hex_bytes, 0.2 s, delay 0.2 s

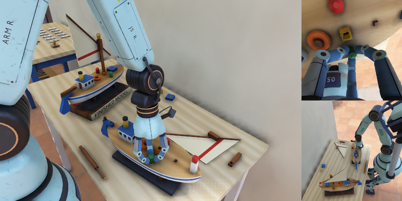R -3 496 425, 6 99 -16, 15 -17 -97, 15, tips 0 -14 146, 14 7 147, -15 9 147. Base. Camera 614, -1 57 82, 100 1 0

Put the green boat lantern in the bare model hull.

86C82E6B487F9177BCAEE8007B27FF83E8217FF7DA813804800800800
